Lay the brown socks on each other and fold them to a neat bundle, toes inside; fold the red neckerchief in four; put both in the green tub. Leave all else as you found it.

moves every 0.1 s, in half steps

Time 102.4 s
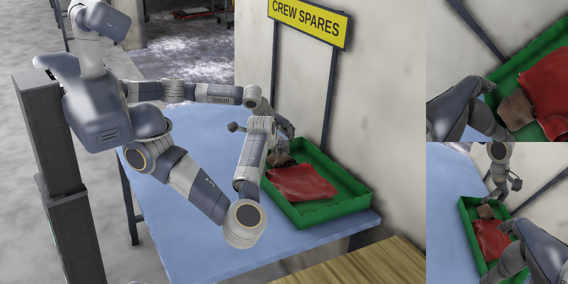C531 R540687528504600508545491589096t515488623i521606624m504606625r487607622l472601604e512663428 L558705590500600500408500462096t515512623i521396625m504394625r488394622l473400605e456654601

L418444512l499495497e447494562
L409458514500500500500e437502561
L405464514e432500557
L404464512
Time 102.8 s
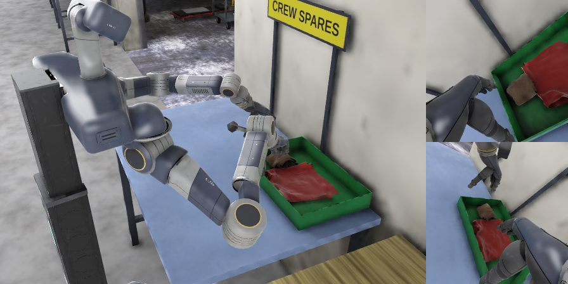C531 R540687528504600508545491589096t515488623i521606624m504606625r487607622l472601604e512663428 L539695592501600501408501461096t515512623i521396625m504394625r488393622l472396602e442653615

L406466512l500501501
L412470512
L430476509l500500501
L450482506e469492515
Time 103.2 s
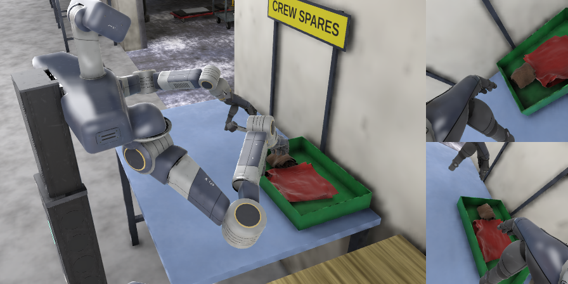C531 R540687528504600508545491589096t515488623i521606624m504606625r487607622l472601604e512663428 L519688595501600500408501461096t515512623i521396625m504394625r488393622l472397603e429654623

L474490503
hold
hold
hold
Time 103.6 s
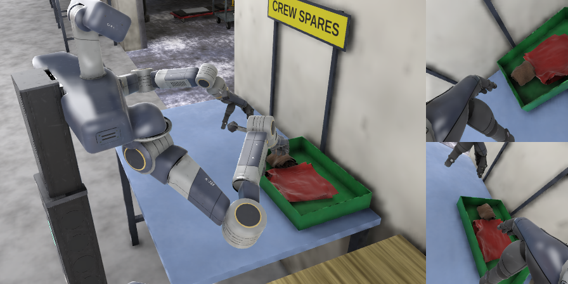C531 R540687528504600508545491589096t515488623i521606624m504606625r487607622l472601604e512663428 L518687595500600500408500461096t515512623i521396625m504394625r488393622l472397603e426653624

hold
hold
hold
hold
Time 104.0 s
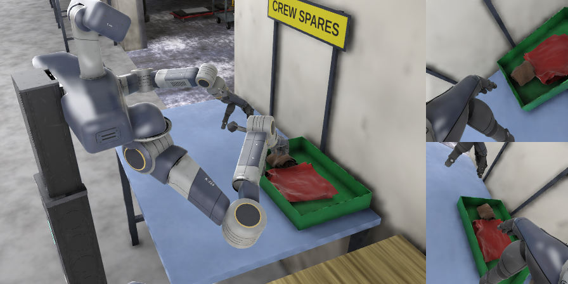C531 R540687528504600508545491589096t515488623i521606624m504606625r487607622l472601604e512663428 L518687595500600500408500461096t515512623i521396625m504394625r488393622l472397603e426653624

hold
hold
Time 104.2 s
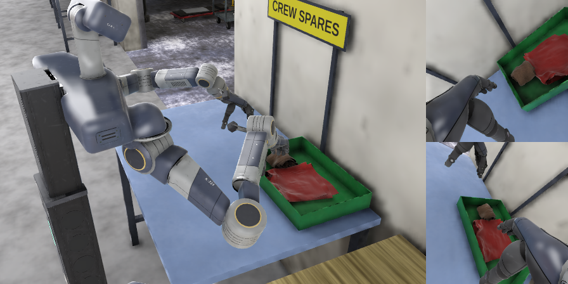C531 R540687528504600508545491589096t515488623i521606624m504606625r487607622l472601604e512663428 L518687595500600500408500461096t515512623i521396625m504394625r488393622l472397603e426653624

hold
hold
hold
hold
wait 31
done
